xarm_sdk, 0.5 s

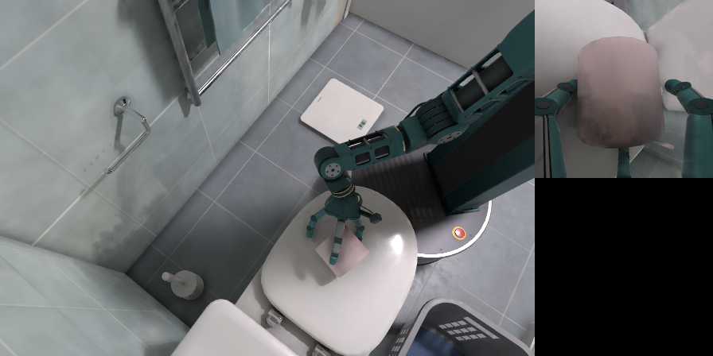R 422 204 48, 27 71 -65, 94 -4 35, 132, tips 0 -74 152, 64 37 153, -64 37 153. Camera 632 354 988, -6 -37 -93, -99 16 1
arm.set_servo_cartesian([422.2, 204.2, 47.8, 151.6, -42.3, 107.8])
arm.set_gripper_position(757)
arm.move_thumb(0.0, -74.3, 152.3)
arm.move_index(64.2, 37.1, 152.8)
arm.move_middle(-64.1, 37.0, 152.6)

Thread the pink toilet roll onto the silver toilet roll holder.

arm.set_servo_cartesian([395.0, 198.7, 91.8, 153.1, -40.1, 89.3])
arm.set_gripper_position(760)
arm.move_thumb(0.0, -74.1, 152.3)
arm.move_index(64.6, 37.6, 152.7)
arm.move_middle(-64.5, 37.1, 152.5)
